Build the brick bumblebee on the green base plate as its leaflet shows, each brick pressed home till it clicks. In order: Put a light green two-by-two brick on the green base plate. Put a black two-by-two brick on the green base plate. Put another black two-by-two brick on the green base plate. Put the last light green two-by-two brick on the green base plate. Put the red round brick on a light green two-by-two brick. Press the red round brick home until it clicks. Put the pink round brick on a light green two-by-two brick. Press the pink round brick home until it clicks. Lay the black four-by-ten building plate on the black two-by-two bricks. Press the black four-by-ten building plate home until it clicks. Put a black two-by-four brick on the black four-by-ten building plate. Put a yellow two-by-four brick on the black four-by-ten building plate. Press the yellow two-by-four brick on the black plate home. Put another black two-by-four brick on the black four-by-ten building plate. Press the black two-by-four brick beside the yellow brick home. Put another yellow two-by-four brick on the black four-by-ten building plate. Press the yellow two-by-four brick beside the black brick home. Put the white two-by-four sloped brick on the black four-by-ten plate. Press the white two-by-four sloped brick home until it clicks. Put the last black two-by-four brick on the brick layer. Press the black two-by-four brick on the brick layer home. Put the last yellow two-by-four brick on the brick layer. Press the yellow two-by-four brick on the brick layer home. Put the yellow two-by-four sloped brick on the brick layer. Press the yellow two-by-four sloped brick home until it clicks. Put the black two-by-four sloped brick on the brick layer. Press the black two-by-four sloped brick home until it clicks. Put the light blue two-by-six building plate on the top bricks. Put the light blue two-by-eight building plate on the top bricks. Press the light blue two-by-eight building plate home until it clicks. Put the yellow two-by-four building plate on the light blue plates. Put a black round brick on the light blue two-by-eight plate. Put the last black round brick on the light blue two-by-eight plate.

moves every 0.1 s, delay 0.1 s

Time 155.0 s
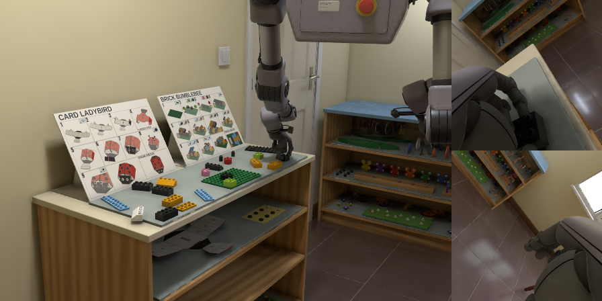C515 R673600647531595491556489582096t515488623i526605624m505606625r484606622l460602603e635562549 L562639741500600500450500414015t515475608i523434608m505456573r489460565l473462558e539555650

L494482494500504500500t503479492i498520490m500500497r500500497l500500498
L487485486500511500500m500500497l500500498
L475492472499520500500i498521489m500500497r500500497l500500498
L466497460499528500500m500500497l500499498
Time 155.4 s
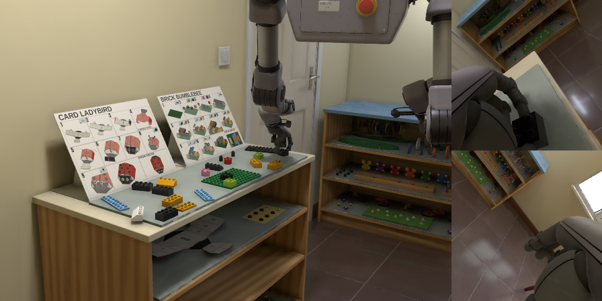C515 R673600647530595491556489582096t515488623i526605624m505606625r484606622l460602603e636562549 L559633739500600500444500417014t515474608i523434610m505456569r489460561l473462555e534558644

L461500453500534500500t504479491m500500497r500499497l500499498
L460500451500537499500
L460500451499536499500m500500497r500499498l500499498
L458500450499537499500
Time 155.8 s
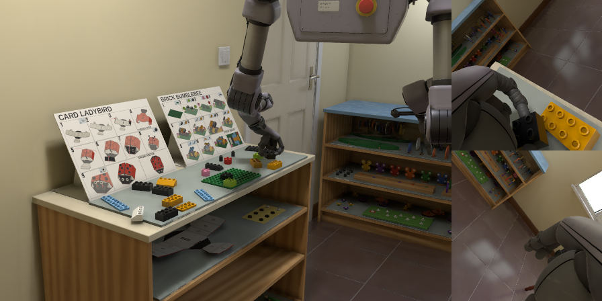C515 R672600647530595491556490582096t515488623i526605624m505606625r484606622l460602603e636562549 L544632720499600501413500450014t515474609i523434610m505456565r488459558l473461553e514560634

L459501451499536499500
L458500451499536500500m500499499r500499499l500499499
L460500452499535500500
L463501456499532499500
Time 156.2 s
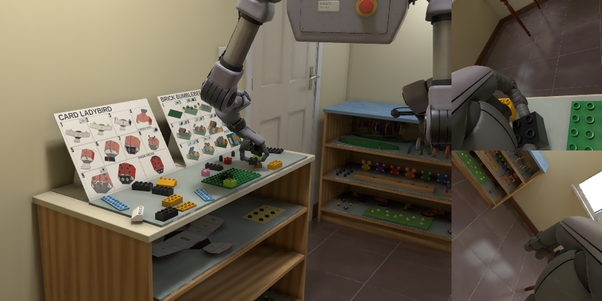C515 R672600647530595491556489582096t515488623i526605624m505606625r484606622l460602603e636562549 L527632700500600501400499501014t515474609i523434610m505456563r488459557l472460551e495555628

L471503466499525499500
L481505479499516500500
L491509490499508500500
L497510497
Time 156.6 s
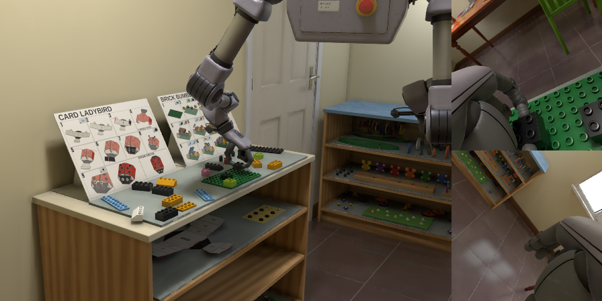C515 R672600647530595491556489582096t515488623i526605624m505606625r484606622l460602603e636562549 L515633685500600501407500537015t515474609i523434610m505455563r488458556l472460551e487552624

L500507500
hold
L500500500500500501500
hold
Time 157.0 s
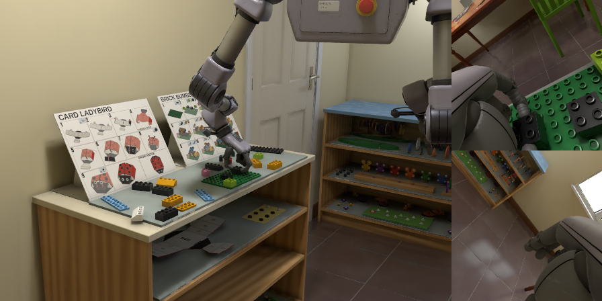C515 R673600647531595491556489582096t515488623i526605624m505606625r484606622l460602603e635562549 L514636684501600500408501539015t515474609i523434610m505455563r488458556l472460551e489553625

hold
L500501500499501499500
L500502500498502499500
L500502501
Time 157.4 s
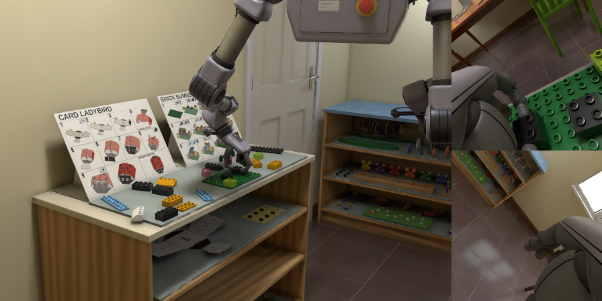C515 R672600647531595491556489582096t515488623i526605624m505606625r484606622l460602603e635562549 L514636684500600500408501540015t515474609i523434610m505455563r488458556l472460551e489553625

L500503500
L499503500
L500504500
L500506500
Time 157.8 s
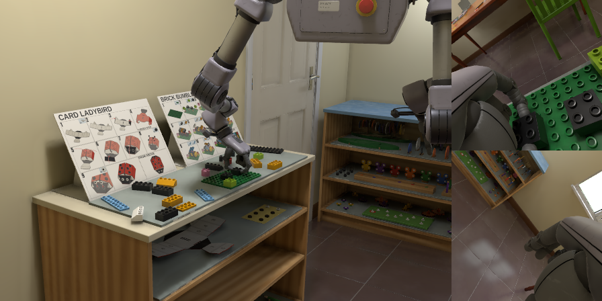C515 R672600647531595491556489582096t515488623i526605624m505606625r484606622l460602603e635562549 L514637684501600498409501541015t515474608i523434610m505455563r488458556l472460551e490553627

L501508499
L501509498
L501508497
L501509497
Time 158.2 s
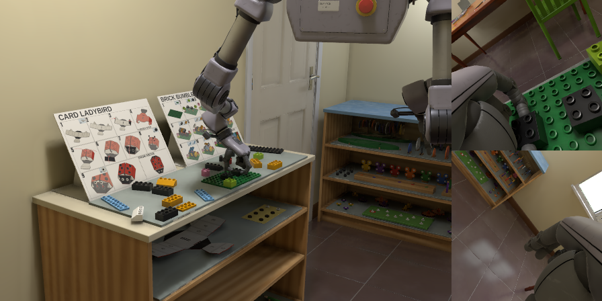C515 R672600647530595491556489582096t515488623i526605624m505606625r484606622l460602603e635562549 L514638684501600498409501541015t515475608i523434609m505455563r488458556l472460551e491554627

hold
hold
hold
L500504498t501489497i499511496
L500502499t500500501i500501500
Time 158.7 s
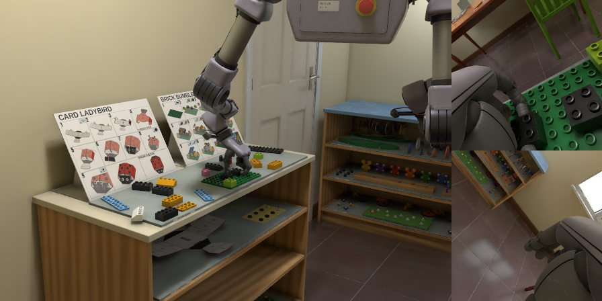C515 R672600647530595492556489582096t515488623i526605624m505606625r484606622l460602603e635562549 L514639684501600498409501541015t514475607i523434609m505455563r488458556l472460551e492554627

L500501500t500501500i500499500
L500500500
L501499500t500502500i500499500
L501497500t500502500i500499500
L501491502500499500500t500506501i500495500m500500501
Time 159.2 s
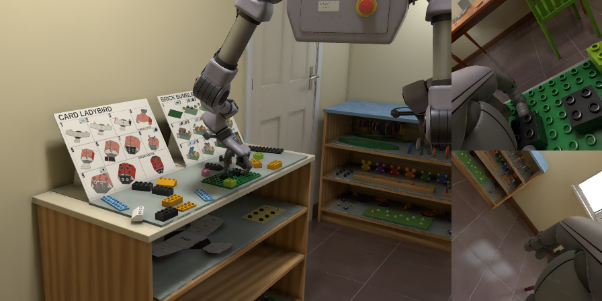C515 R672600647531595491556489582096t515488623i526605624m505606625r484606622l460602603e636562549 L514638684501600498409501541018t514477608i523433609m505455563r488458556l472460551e491554627

L501485507500496500500t501506500i501494500m500501505r500501505l500501504
L505483520500486500500t501503500m500502507r500502506l501503505
L511487533500476500500t501499500i500497501m500502508r500502506l501502506
L516493547501467500500m500500506r500501505l500501504
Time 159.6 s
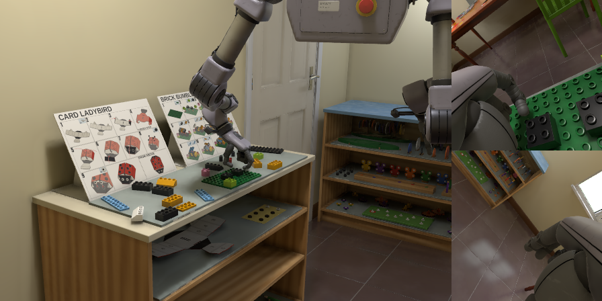C515 R672600647530595491556489582096t515488623i526605624m505606625r484606622l460602603e636562549 L515633688501600498405501532026t515483608i523427609m505457567r489459560l473461554e489552627

L519497556501460500500t500499500m500499504r500500504l500500503
L521499559501457500500l500500502
L521500561501456500500m500500502
L521501561501456501500m500500501
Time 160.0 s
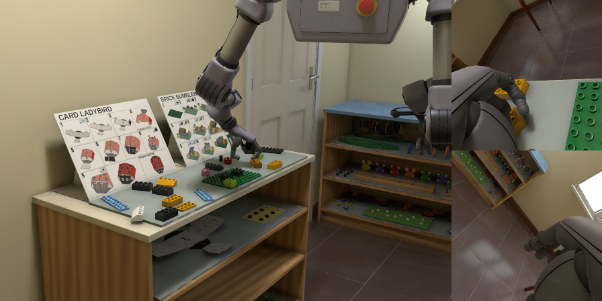C515 R672600647531595491556489582096t515488623i526605624m505606625r484606622l460602603e635562549 L523631710501600499402501478025t515481608i523426610m505457573r489460565l473462559e494554633

L520500559501457501500
L521500558501458501500
L519500555501461501500
L515501542501471501500
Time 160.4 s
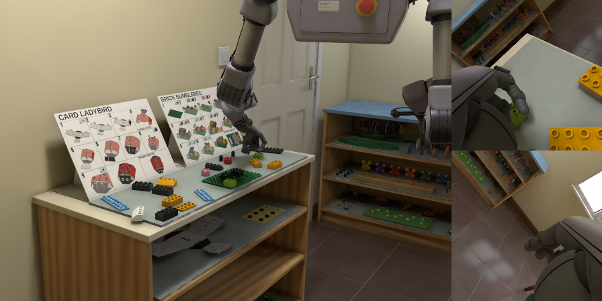C515 R672600647531595491556489582096t515488623i526605624m505606625r484606622l460602603e635562549 L531631735501600499434500425025t515481608i523426610m505457574r489460566l473462559e511556643

L510502527501481501500
L505504512501490502500
L502504503
L500504499
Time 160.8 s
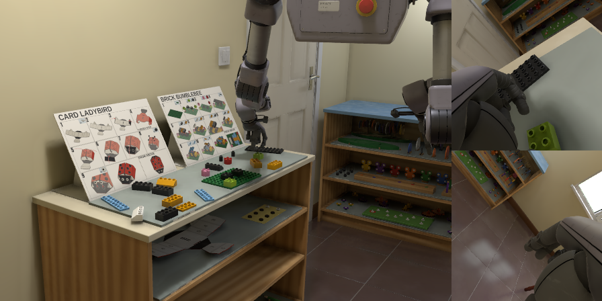C515 R673600647531595491556489582096t515488623i526605624m505606625r484606622l460602603e635562549 L536632748501600500460500408025t515481608i523426610m505457574r489460566l473462559e523554651

hold
hold
hold
L500509500
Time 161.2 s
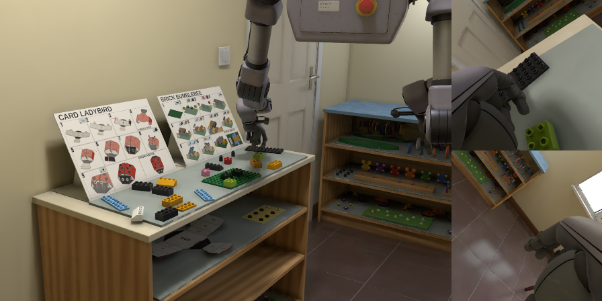C515 R673600647531595491556489582096t515488623i526605624m505606625r484606622l460602603e635562549 L536633748500600500460500408025t515481608i523426610m505457574r489460566l473462559e524554651

L500517500t500498500i500502500
L500516500t500494500i499505500
L500511500
L500507500i499505500
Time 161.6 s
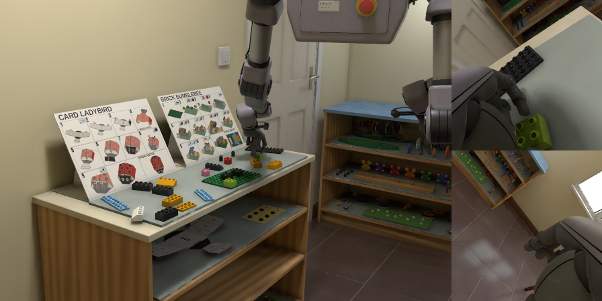C515 R673600647531595491556489582096t515488623i526605624m505606625r484606622l460602603e635562549 L536638748500600500460500408020t515478608i523429610m505457574r489460566l473462559e526553654

Li499505500
Li499505500
Lt501496499i500507497m500500499r500500499l500500499
Lt502487495i499513492m500500497r500500497l500500497
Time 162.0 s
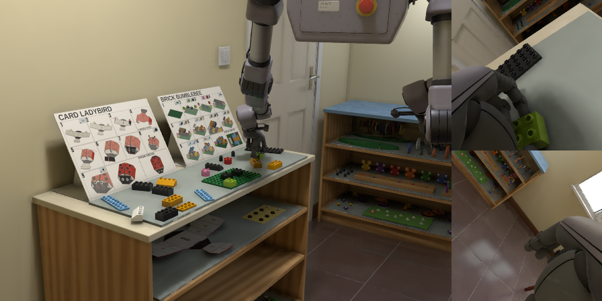C515 R673600647531595491556489582096t515488623i526605624m505606625r484606622l460602603e635562549 L536639748500600500460500408016t515476608i523433610m505457574r489460566l473462559e527552656

L500499499t503479491i499518488
L499491498t503480492i499518490m500500497r500500497
L496482495t503478491i499521489m500500497r500500497l500500498
L489477482m500500497l500500498
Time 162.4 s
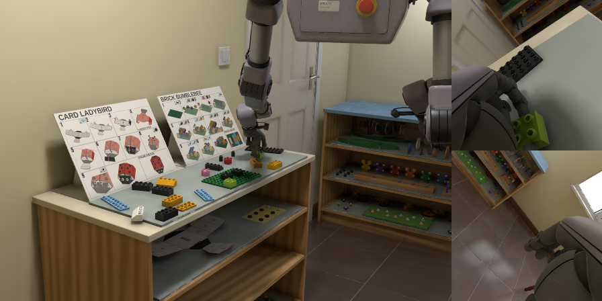C515 R673600647531595491556489582096t515488623i526605624m505606625r484606622l460602603e635562549 L536637747500600500460500408014t515475608i523434609m505456571r489460562l473462556e526553654

L482479468m500500497r500500497l500500498
L476488455m500500497r500499497l500499498
L472495448
L470499445m500500497r500499498l500499498
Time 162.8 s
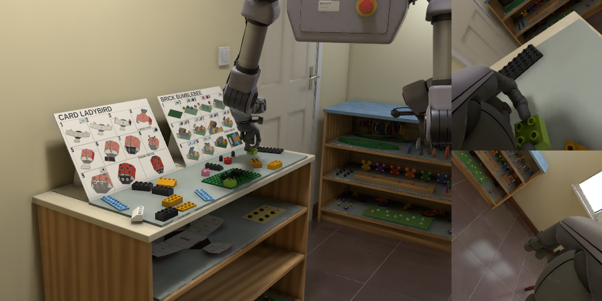C515 R672600647530595491556489582096t515488623i526605624m505606625r484606622l460602603e636562549 L528630733499600501460500408014t514474608i523434610m505456567r488459558l473462554e513559636

L469500444
L470501446
L473502450t505478489m500499498r500499499l500499499
L480506463
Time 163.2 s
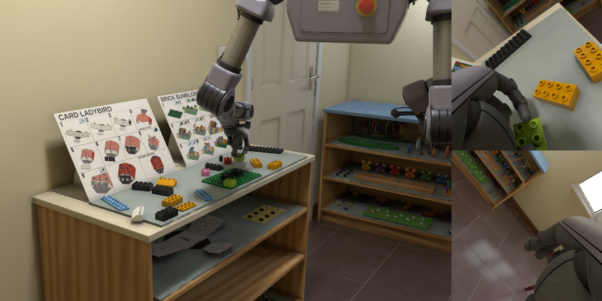C515 R672600647530595491556490582096t515488623i526605624m505606625r484606622l460602603e636562549 L515629710499600501460500408014t513475609i523435610m505456564r488459557l473461552e495557614

L487510476
L494513490
L498514497
L500510500
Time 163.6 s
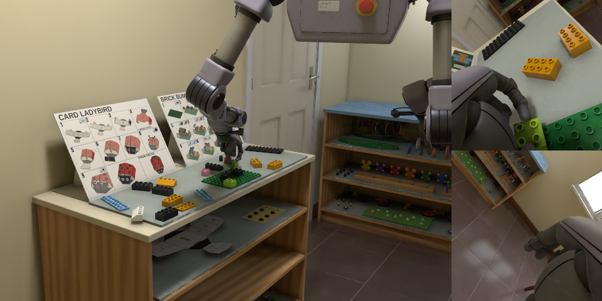C515 R672600647530595491556489582096t515488623i526605624m505606625r484606622l460602603e636562549 L510634701500600501460500408014t513474609i523435610m505455563r488458556l472460551e488554605

hold
L500504498499499500500
hold
hold
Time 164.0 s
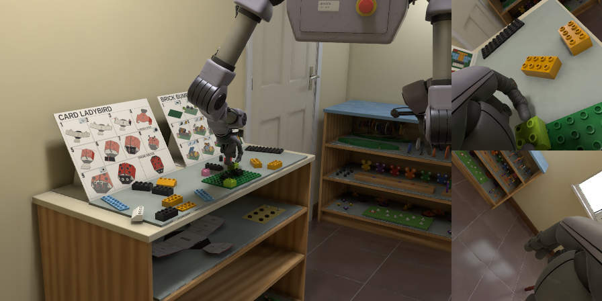C515 R672600647531595491556489582096t515488623i526605624m505606625r484606622l460602603e635562549 L510635702500600500461500408014t513474608i523435610m505455563r488458556l472460551e489554606

L502503496500503500500
L504502495500506500500
L503502495500505500500
hold
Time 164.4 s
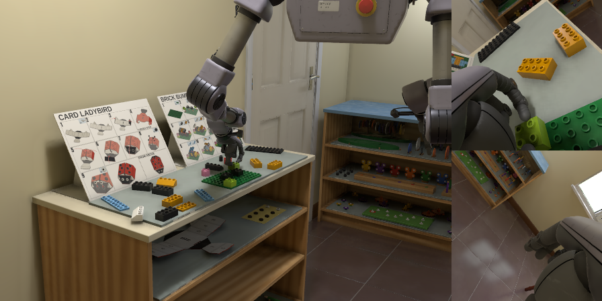C515 R672600647530595491556489582096t515488623i526605624m505606625r484606622l460602603e635562549 L511635701500600501456501410014t513474609i523435610m505455563r488458556l472460551e488554606

L500502499
L500503499
L500504499
L500506499
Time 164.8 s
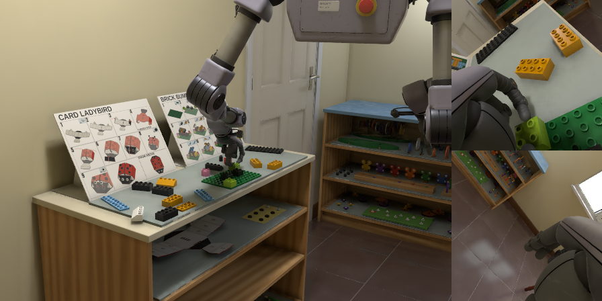C515 R672600647531595491556489582096t515488623i526605624m505606625r484606622l460602603e635562549 L511635700500600501456501410014t513474609i523435610m505455563r488458556l472460551e488554606

L500509498
L500512497
L500512496
L501514495t504479491i498521488r500499499
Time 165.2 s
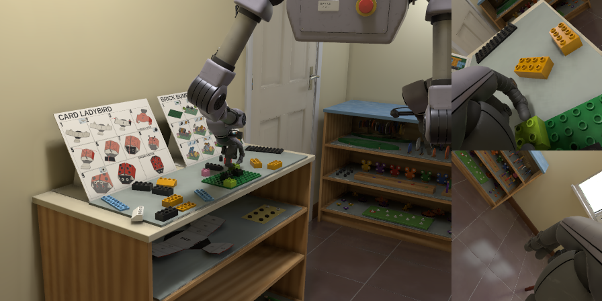C515 R672600647530595492556489582096t515488623i526605624m505606625r484606622l460602603e636562549 L511636700500600501455501410014t513474608i523434609m505455563r488458556l472460551e489554606

L501514495
hold
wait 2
L500510496499500500500t502489497i499511496
L500506497500500500500t500499500i500501500
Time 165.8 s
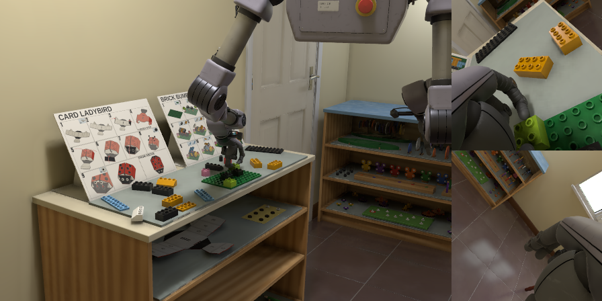C515 R672601647530595492556489582096t515488623i526605624m505606625r484606622l460602603e635562549 L511636700500600502456502410015t513475607i523434608m505455563r488457555l472460551e489555605

L500505498t500501500i500500501
L500504498i500499500
L500502499t500502500
L500498499t500502500i500499500
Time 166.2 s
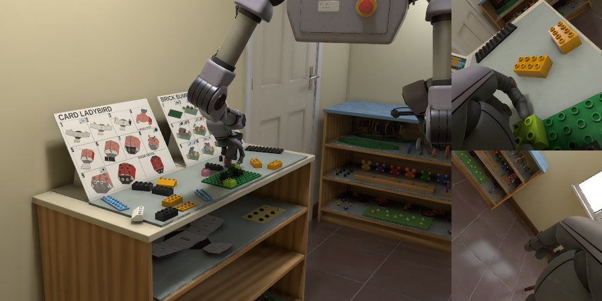C515 R673600647531595491556489582096t515488623i526605624m505606625r484606622l460602603e636562549 L511637700500600502456502410016t513475607i523433608m505455563r488457555l472460551e489555605

L500490502500498500500t500506501i500495501m500500501r500500501
L499483507500495500500t501501501i500498501m500501503r500501503l500501502
L495481521500485500500t502499501m500500506r500501505l500501504
L491483536499474500500m500501507r500501505l501502505
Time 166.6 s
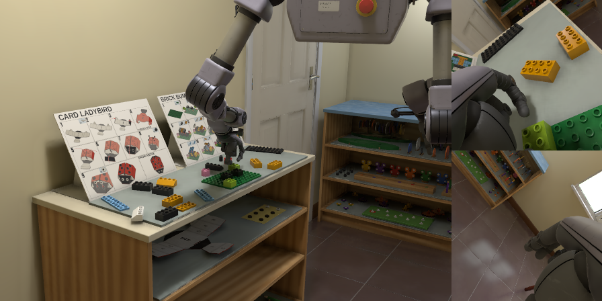C515 R672600647531595491556489582096t515488623i526605624m505606625r484606622l460602603e636562549 L510632702500600501461501408021t513479607i523430609m505456565r488457557l472461552e488554605

L488490549499465500500m500500506r500501505l500501505
L487496554499460500500t501500501m500500505r500501505l500501504
L491500543499468501500r500502504
L494502528500479501500m500500502
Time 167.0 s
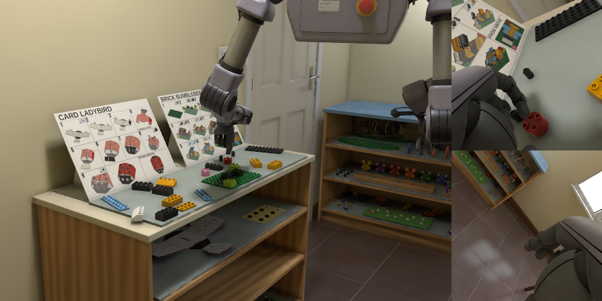C515 R673600647531595492556489582096t515488623i526605624m505606625r484606622l460602603e635562549 L505628722501600500510500400018t515477608i523430609m505456573r489459564l473462558e497558617

L496505514500489501500l500500501
L499507504r500500501
hold
L500502500
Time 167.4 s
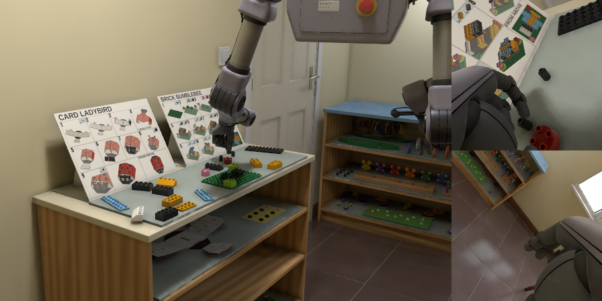C515 R672600647531595491556489582096t515488623i526605624m505606625r484606622l460602603e635562549 L504630727500600499523499403019t515477609i523430609m505456574r489460566l473462559e504560625

hold
hold
L500507501501500500500
L500514501
L501515500
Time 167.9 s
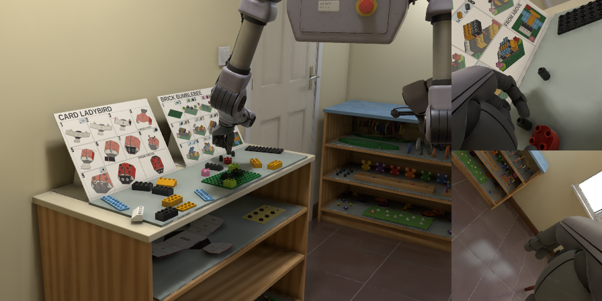C515 R672600647531595491556489582096t515488623i526605624m505606625r484606622l460602603e635562549 L504631727500600500523500403019t515477609i523430609m505456574r489460566l473462560e504560625

L500511500t500498500i500501501
L500505501t500495500i499504501
L500502501i499505500
L500501500i499505500
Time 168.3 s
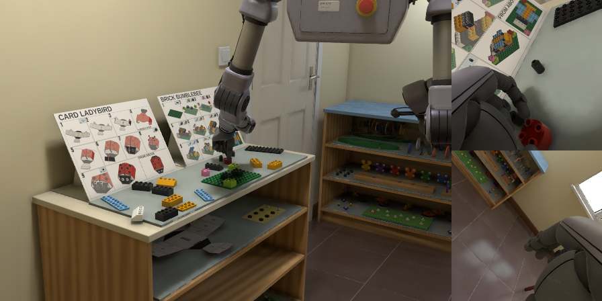C515 R673600647531595491556489582096t515488623i526605624m505606625r484606622l460602603e635562549 L504636727500600500523500403016t515475609i523432610m505456574r489460566l473462560e507560627

Lt500501499i500502499
Lt501496498i500506497m500500499r500500498l500500498
L500500499m500500497r500500497
L500491498i500504498l500500497
L501482494t501493498i499506498m500500497r500500497
